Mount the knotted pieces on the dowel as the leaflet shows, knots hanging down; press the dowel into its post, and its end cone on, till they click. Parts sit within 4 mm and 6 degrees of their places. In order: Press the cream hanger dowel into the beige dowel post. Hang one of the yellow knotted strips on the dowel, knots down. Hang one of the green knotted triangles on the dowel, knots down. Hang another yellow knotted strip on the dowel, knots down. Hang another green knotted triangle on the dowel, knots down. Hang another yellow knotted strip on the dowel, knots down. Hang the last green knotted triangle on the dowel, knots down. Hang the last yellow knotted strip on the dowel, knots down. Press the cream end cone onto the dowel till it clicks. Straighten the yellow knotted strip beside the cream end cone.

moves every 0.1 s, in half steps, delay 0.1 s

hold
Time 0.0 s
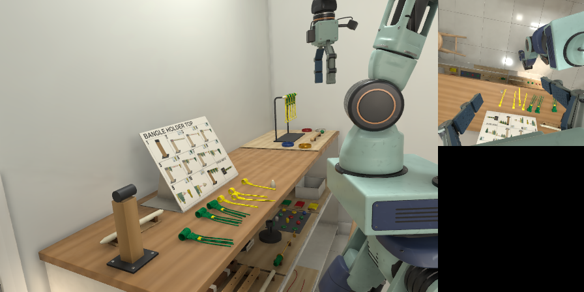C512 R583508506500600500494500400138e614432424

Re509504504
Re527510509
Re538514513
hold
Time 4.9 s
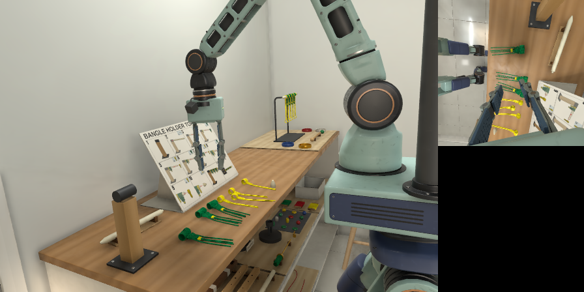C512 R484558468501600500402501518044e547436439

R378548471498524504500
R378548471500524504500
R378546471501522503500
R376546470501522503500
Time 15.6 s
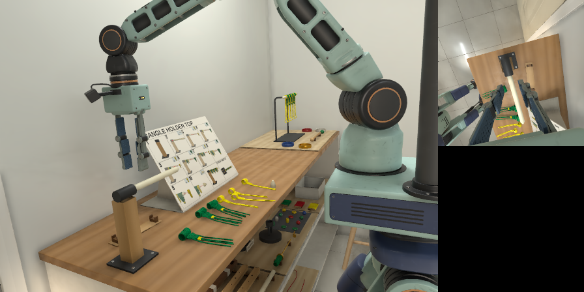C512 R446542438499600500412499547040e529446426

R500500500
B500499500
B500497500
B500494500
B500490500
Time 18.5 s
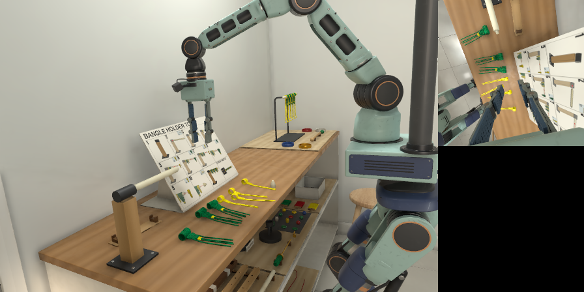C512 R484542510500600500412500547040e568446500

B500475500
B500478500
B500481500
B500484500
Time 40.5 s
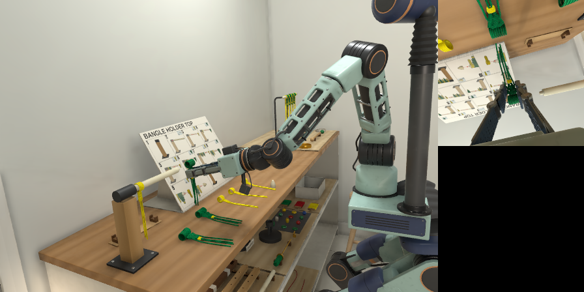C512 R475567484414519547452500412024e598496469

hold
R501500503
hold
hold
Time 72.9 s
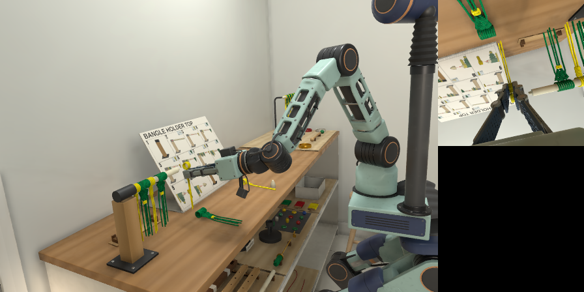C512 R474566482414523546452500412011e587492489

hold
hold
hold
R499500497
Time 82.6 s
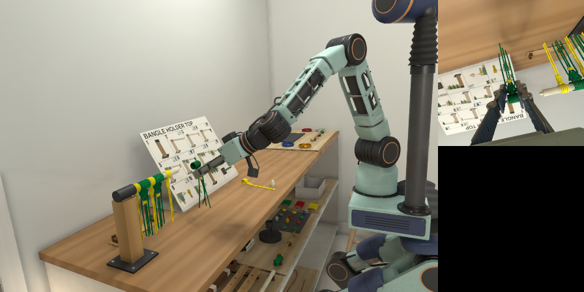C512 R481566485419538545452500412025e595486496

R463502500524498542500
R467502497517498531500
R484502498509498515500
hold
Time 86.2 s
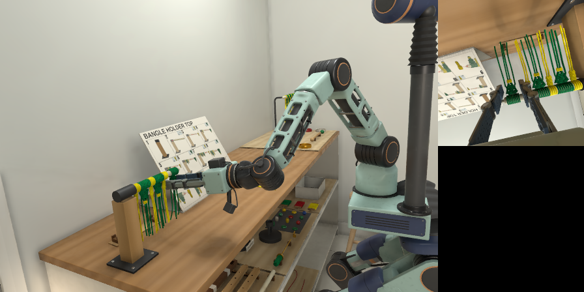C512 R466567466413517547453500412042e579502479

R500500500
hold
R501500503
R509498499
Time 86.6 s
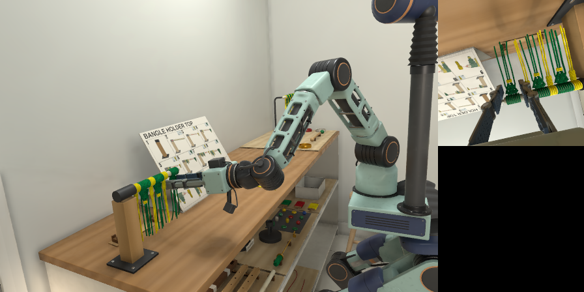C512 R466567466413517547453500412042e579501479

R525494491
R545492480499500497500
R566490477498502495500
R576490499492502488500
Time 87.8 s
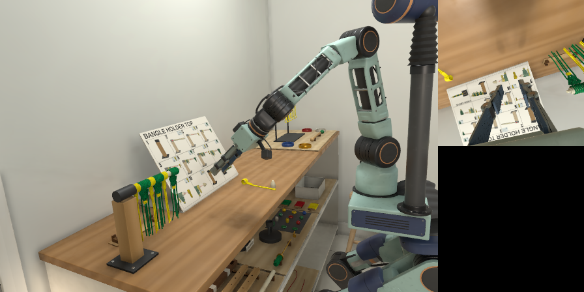C512 R501568506446578532445497417042e613478509

R552506608473506456500
R555508607473506456500
R555508607472506458500
R553510607472504458500
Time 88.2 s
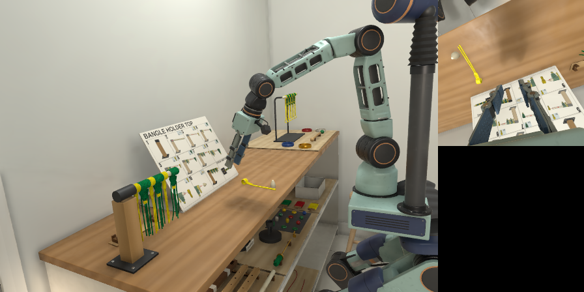C512 R513569529474595516441497419042e616478514

R554514605472504458500
R549532596475504461500
R536562569484504472500
R521580539492502484500
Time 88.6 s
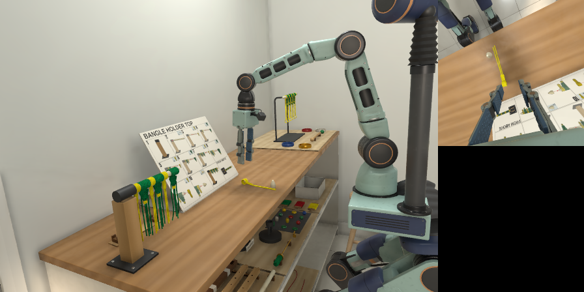C512 R521576545496600501439499421042e604481521

R509574515497502492500
R504554506
R500526500
hold
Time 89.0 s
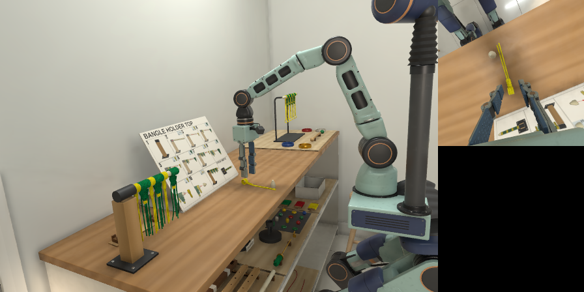C512 R522588547500600499438500422042e599483523

hold
hold
hold
R505524509500500500485
R509546515
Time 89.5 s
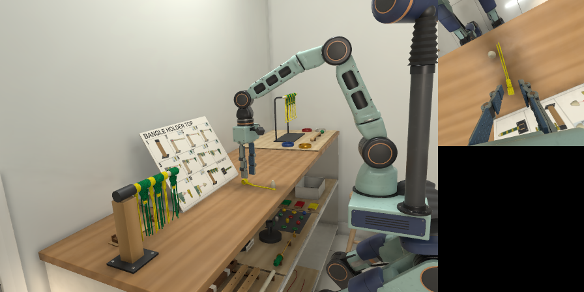C512 R523591548500600500438500422036e598483524

R506548511500502500500
R504536502
R500520500
hold
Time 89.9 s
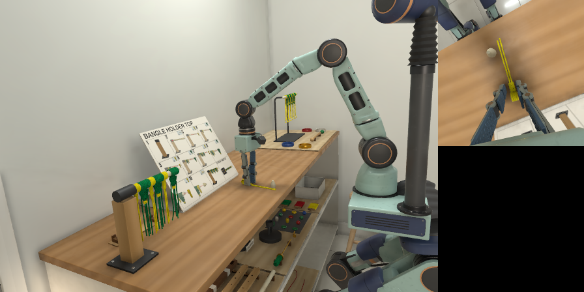C512 R523598549500600500437500422027e595484525

hold
hold
R501500498500500500473
hold
R500500500
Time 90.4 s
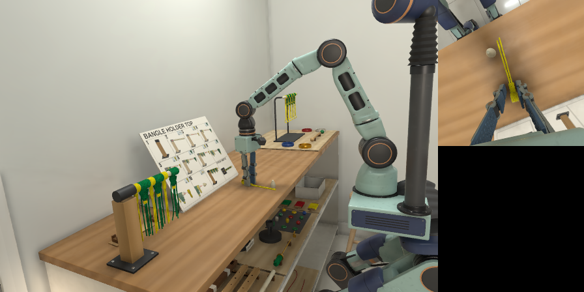C512 R524598549500600500437500422015e596484525

hold
hold
hold
R498484499502500501500
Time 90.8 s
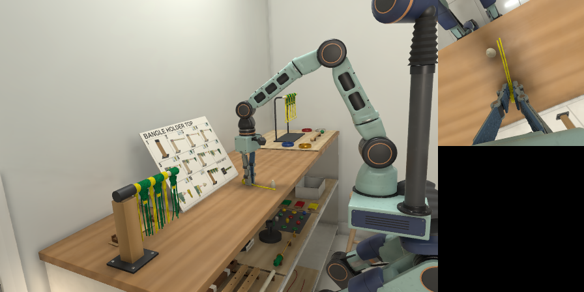C512 R523597549500600500437500422011e595484525

R497458497
R493428491505496509500
R484404480512494518500
R476396464518494525500
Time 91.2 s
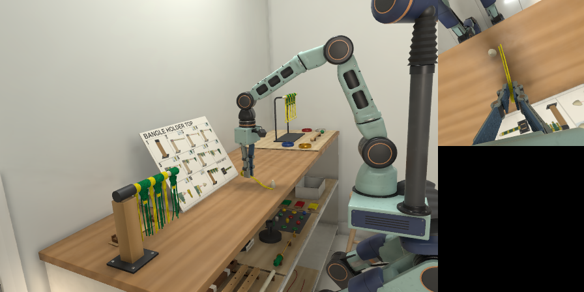C512 R522583547493600504439499421011e604481521

R463404448521492528500
R450428432519492527500
R439456416517494527500
R433478405516494524500
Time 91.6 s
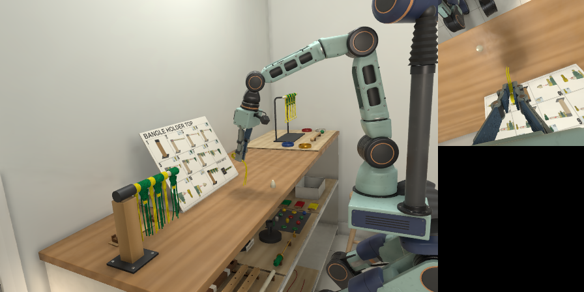C512 R510567530470594519444499417011e615478515

R433490401513494521500
R432494403513494521500
R431494400513494521500
R431492400512494522500
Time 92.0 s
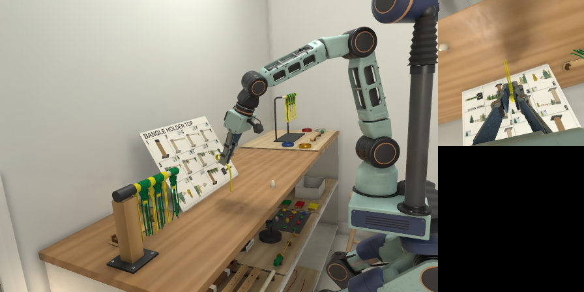C512 R497565511458587526447499415011e609479511

R432494403512494522500
R433494401513494521500
R434494403513494521500
R444496416512494518500
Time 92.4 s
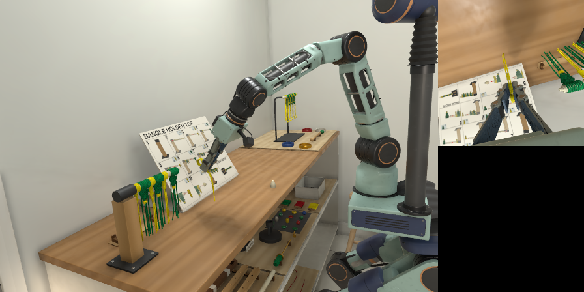C512 R481564487443576532451500413011e597484504

R458498435507496514500
R475498461504496510500
R491498485
hold
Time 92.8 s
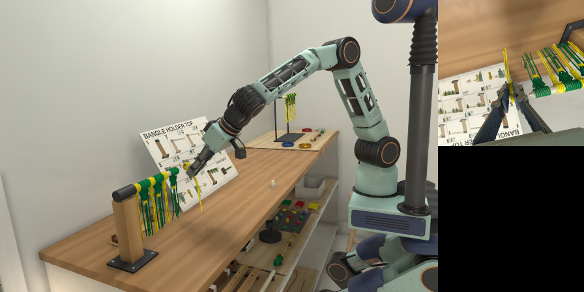C512 R477563480438571533453500412011e592487498

hold
hold
hold
hold
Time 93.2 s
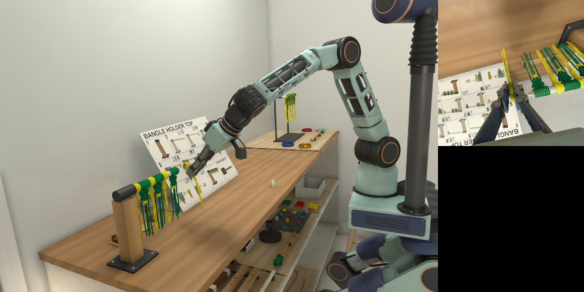C512 R477563480438571533453500412011e593486499

hold
hold
R497500497
R487500484
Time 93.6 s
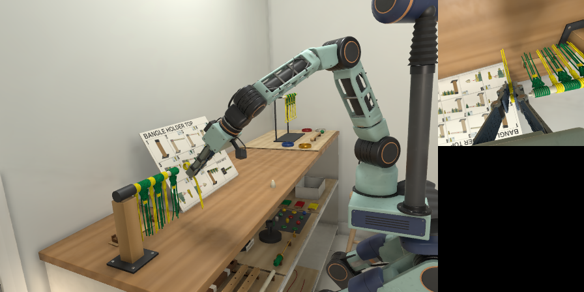C512 R477563480438571533453500412011e592487498

R478500469
R476500464
R481500468500500500500
R485500474
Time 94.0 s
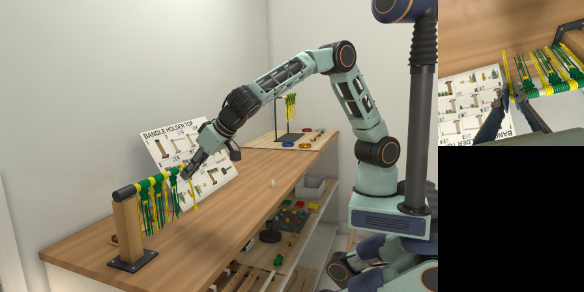C512 R472563473438571533453500412011e587490495

R487500475
R488500478
R491500481
hold
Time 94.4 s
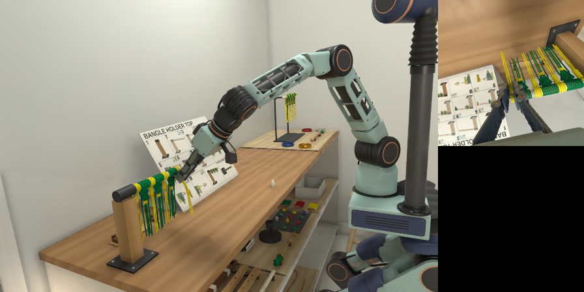C512 R470563468438571533453500412011e584493492

R499500497
hold
hold
hold
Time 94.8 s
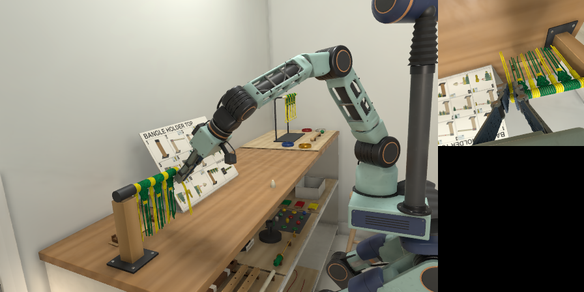C512 R470563468438571533453500412011e584493492

hold
R500500500500500500510
R498500499500500500509
hold
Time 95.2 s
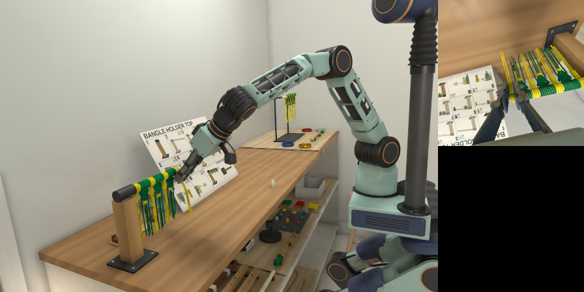C512 R470563468438571533453500412021e584493492

R500500500
R504498500
R508492497
R520482500
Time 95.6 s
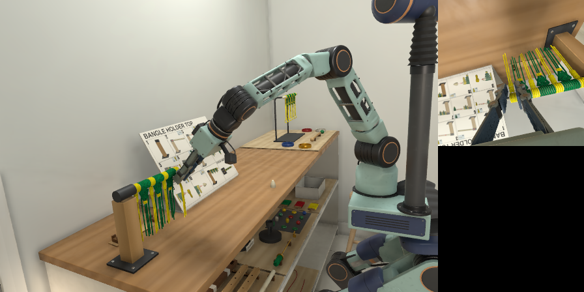C512 R470562468438571533453500412020e584492492

R535472510
R552472530498502499500
R568484556493508495500
R576504577488516488500
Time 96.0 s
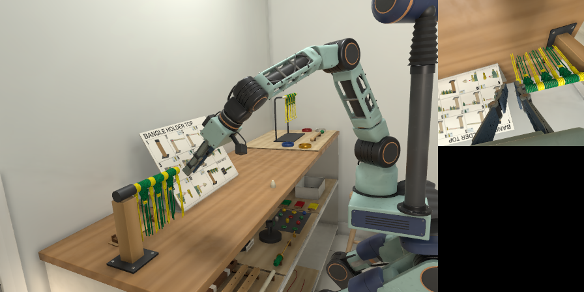C512 R483558477441574533449498414020e594486498

R581524586481522483500
R581536586478526480500
R583540586476530479500
R584540585476530479500
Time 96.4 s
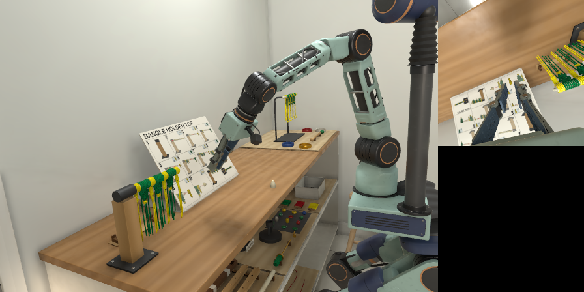C512 R501565495457585530433492426020e606480506

R583540586477530477500
R583540586475530477500
R583540586474530478500
R585540587476530479500
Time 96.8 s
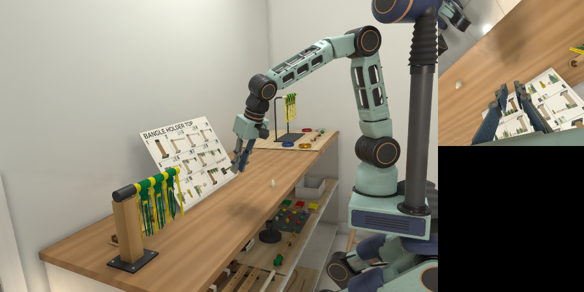C512 R516573512474594521420491441020e615478512

R584540585477530477500
R582538584477530477500
R578536582478528480500
R573534574479524483500
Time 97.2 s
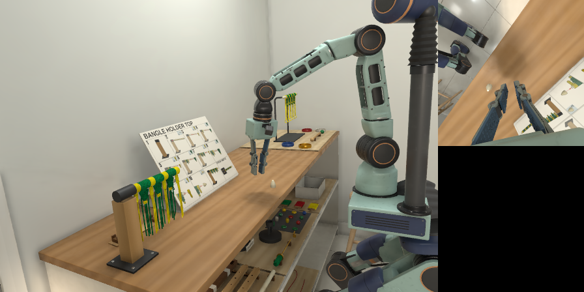C512 R536582532494600506407496464020e619477515

R556526558484520487500
R537516537491514490500
R515508515
hold
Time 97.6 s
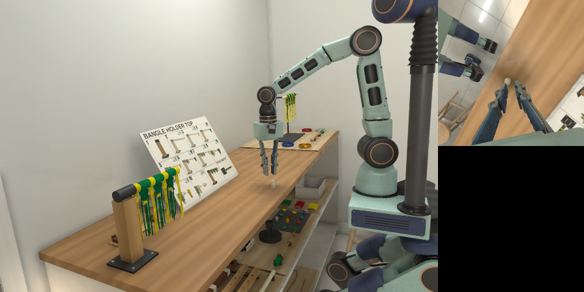C512 R543585539500600500404499471020e619477517

hold
hold
hold
R507516503500500500516
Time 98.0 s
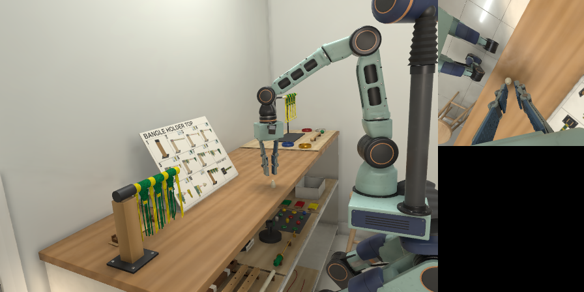C512 R543585539500600500404500471020e619477517

R516534504
R513546505
R506546502
R500538500
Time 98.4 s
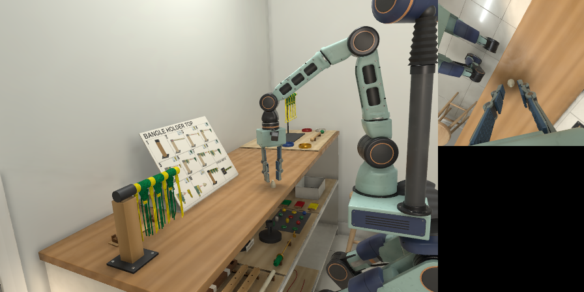C512 R545594539500600500404500471036e616478518

R500526500
R500514500
hold
hold
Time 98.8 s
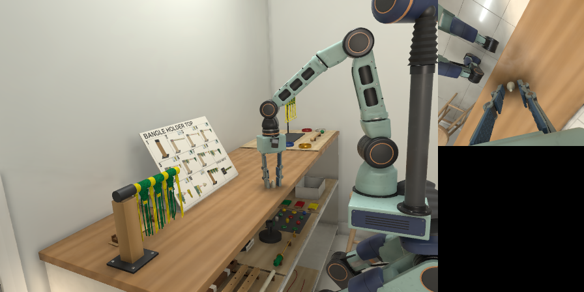C512 R545598539500600500404500471036e614478518

hold
R500498500500500500464
hold
R500500500
hold
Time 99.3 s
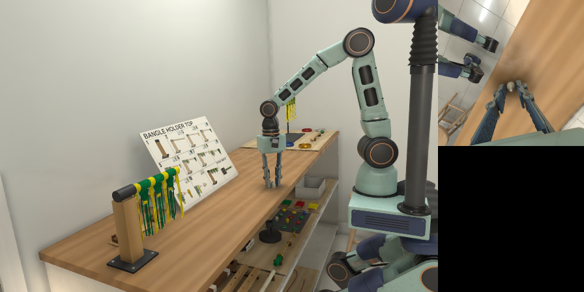C512 R545597539500600500404500471019e614478518

hold
hold
R500484500498500499500
R497456497496502500500
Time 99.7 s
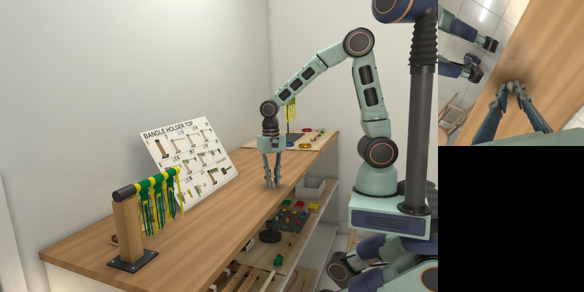C512 R545597539500600500404500471019e615478518

R490436483484506502500
R478432458466512503500
R465440442453518504500
R456448439448520506500
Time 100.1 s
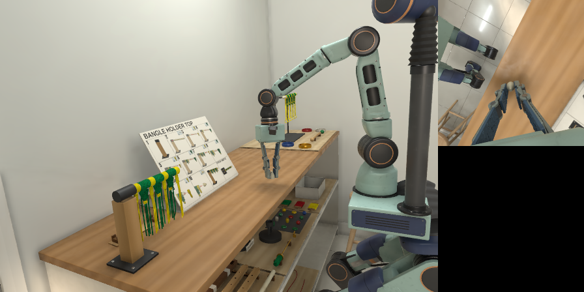C512 R541583531497598479402493480019e617478518

R442460441446520506500
R426468443446520506500
R413476444445520507500
R406480446445522507500
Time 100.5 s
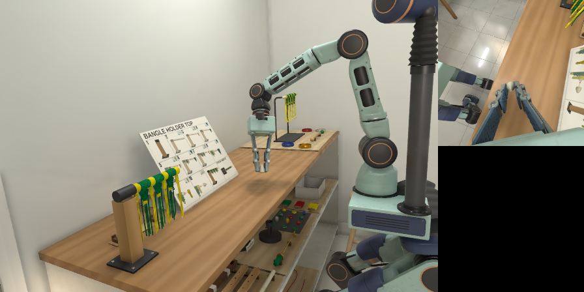C512 R526575519488582444401485499019e606481523

R401482446445522507500
R401482446447522508500
R400480448447522508500e428538527
R400480448445522507500
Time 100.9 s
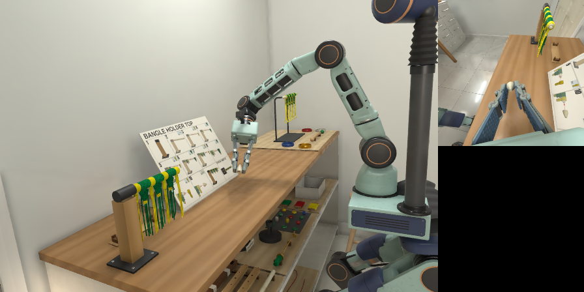C512 R508571508477558422403485518019e590488530

R399482447445522507500
R400482450445524507500
R402482449448524506500
R404482449450522505500
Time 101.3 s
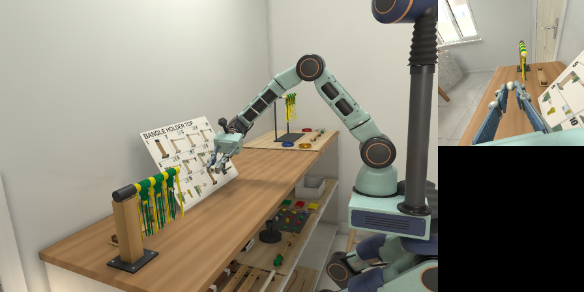C512 R487567497462523410407492537019e576498535

R420486452461518505500
R444494453477512503500
R468498463489506500500
hold
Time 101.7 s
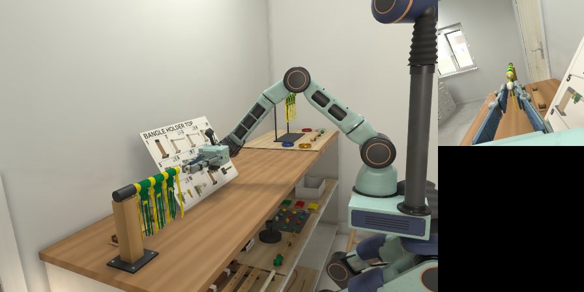C512 R472564486453501412412499547019e568505536

R497502497
hold
hold
hold
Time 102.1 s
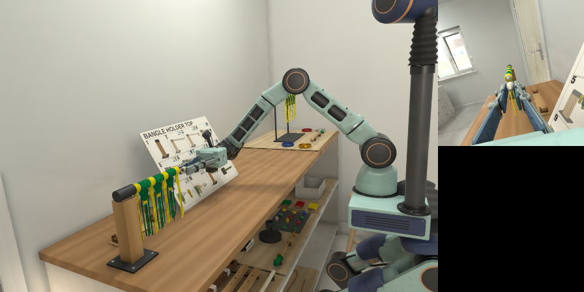C512 R471564485453500412412500547019e568505536

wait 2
R498494490
R495488481
R494486478
R495488481
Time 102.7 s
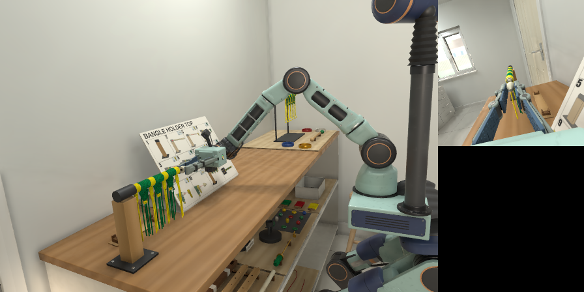C512 R470562482453500412412500547019e568504534

R494494484
R492498484
R491500485
R492500484
